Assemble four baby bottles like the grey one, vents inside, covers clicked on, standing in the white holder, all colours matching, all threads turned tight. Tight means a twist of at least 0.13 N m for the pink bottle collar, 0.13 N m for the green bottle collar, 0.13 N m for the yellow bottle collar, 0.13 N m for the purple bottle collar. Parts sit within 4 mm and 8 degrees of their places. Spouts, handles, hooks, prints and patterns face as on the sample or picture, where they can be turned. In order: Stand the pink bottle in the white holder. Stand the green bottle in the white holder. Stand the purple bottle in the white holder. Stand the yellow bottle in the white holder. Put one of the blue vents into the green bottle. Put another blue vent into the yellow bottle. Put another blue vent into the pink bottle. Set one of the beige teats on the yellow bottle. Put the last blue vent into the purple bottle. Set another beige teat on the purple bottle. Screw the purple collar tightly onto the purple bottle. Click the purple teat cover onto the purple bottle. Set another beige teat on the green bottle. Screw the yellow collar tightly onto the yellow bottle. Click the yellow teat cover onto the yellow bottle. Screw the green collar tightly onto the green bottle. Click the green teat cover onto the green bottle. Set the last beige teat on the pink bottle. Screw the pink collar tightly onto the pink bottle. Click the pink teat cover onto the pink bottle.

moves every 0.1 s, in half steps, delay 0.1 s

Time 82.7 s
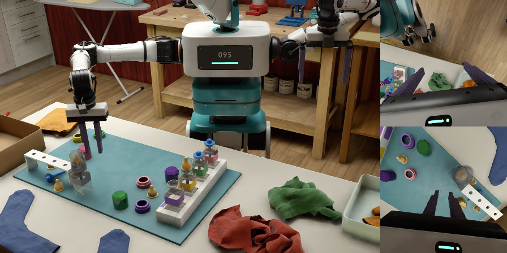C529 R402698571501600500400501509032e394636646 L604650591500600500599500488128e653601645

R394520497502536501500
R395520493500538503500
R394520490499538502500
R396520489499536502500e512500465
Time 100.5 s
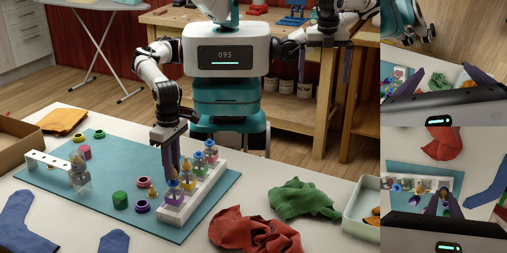C529 R478689520500600500447500415027e457626592 L604650591500600500599500488128e653601645

hold
hold
R501514498
R501528498
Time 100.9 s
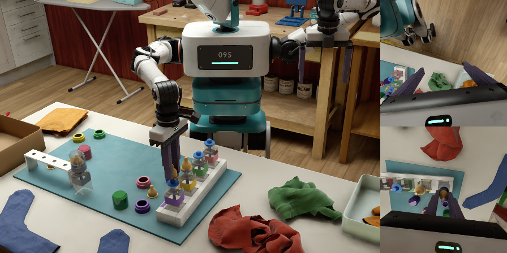C529 R478689520500600500447500415027e457626592 L604650591500600500599500488128e653601645

R501530498
R500522497
R500512500
hold
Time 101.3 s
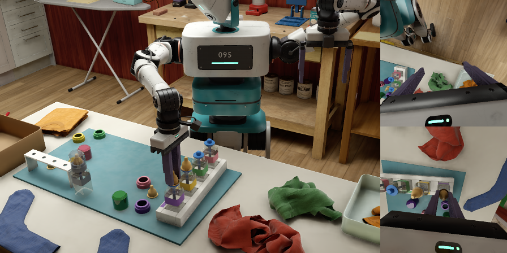C529 R478695520500600500447500415027e456628592 L604650591500600500599500488128e653601645

hold
hold
R500502500501498498514
hold
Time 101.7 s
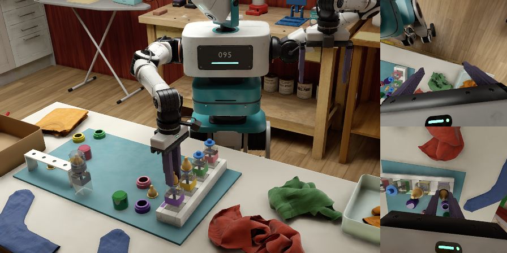C529 R478695520500600500447500415027e456628592 L604650591500600500599500488128e653601645

R500502500500500500500
hold
hold
hold
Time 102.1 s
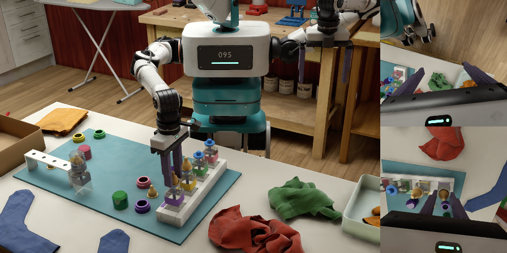C529 R478695520500600500447500415041e456629592 L604650591500600500599500488128e653601645

R500486500
R500462500
R497442500500498500523
R493432502500492500500
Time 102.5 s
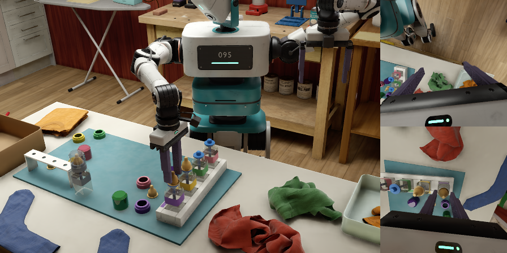C529 R478690520500600500448500415052e457627592 L604650591500600500599500488128e653601645

R482446508500486500500
R468472512500484500500
R453508514500478500500
R444538518500472500500
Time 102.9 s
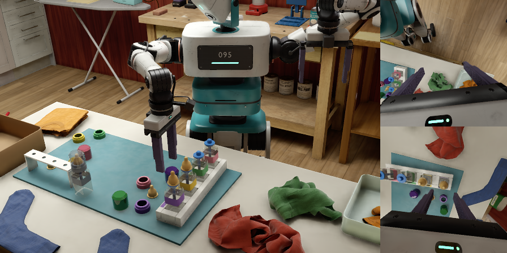C529 R472681522500600500457500410064e454622594 L604650591500600500599500488128e653601645

R439558521502468501500
R439564521502466501500
R443568519500464500500
R449574519501464498500e452522519
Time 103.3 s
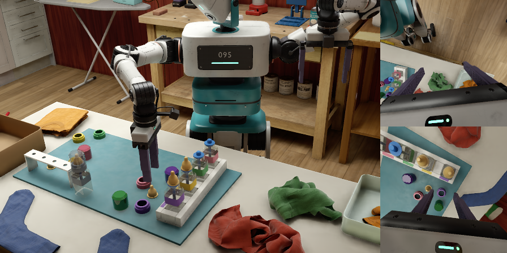C529 R459694526500600500481500402064e439625597 L604650591500600500599500488128e653601645

R457578516501466498500e464526514
R470584511500466500500e474536509
R481580507500468500500e485540502
R490566502500474500500
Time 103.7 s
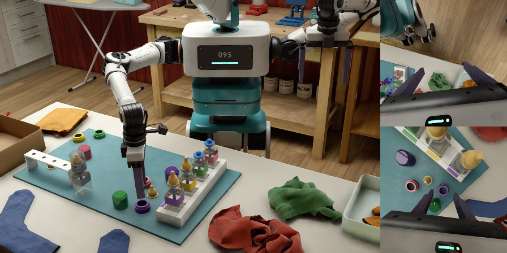C529 R451711529500600500508500400064e431632600 L604650591500600500599500488128e653601645

R497542500500484500500
R500518500
hold
hold
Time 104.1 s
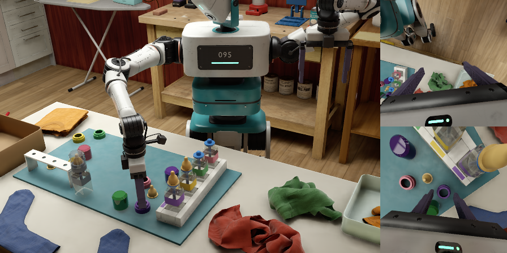C529 R450719529500600500518500402064e430637600 L604650591500600500599500488128e653601645

R500518500
R500536500
R500540500
R500532500
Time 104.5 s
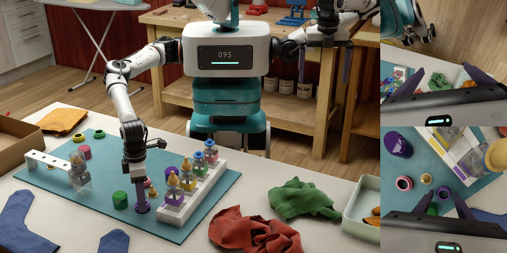C529 R450724529500600500517500402064e431639600 L604650591500600500599500488128e653601645

R500518500
hold
hold
R500500500500500500481
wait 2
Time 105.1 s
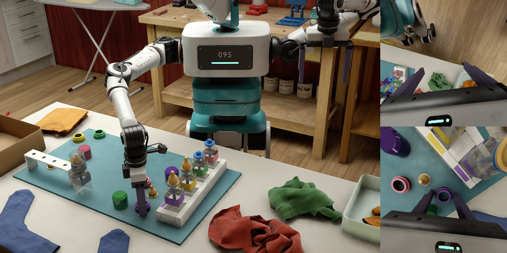C529 R450727529500600500517500402064e431641599 L604650591500600500599500488128e653601645

hold
hold
hold
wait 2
R500474500500494500500
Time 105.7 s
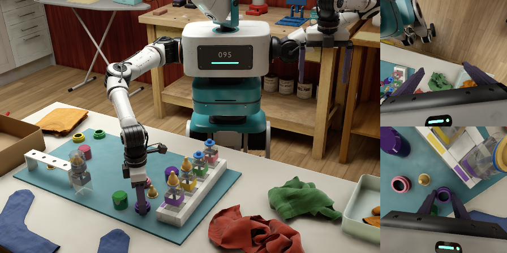C529 R450727529500600500517500402049e431641599 L604650591500600500599500488128e653601645

R500446500500486500500
R500420500500478500500
R502406501500472500500
R506398500500468500500
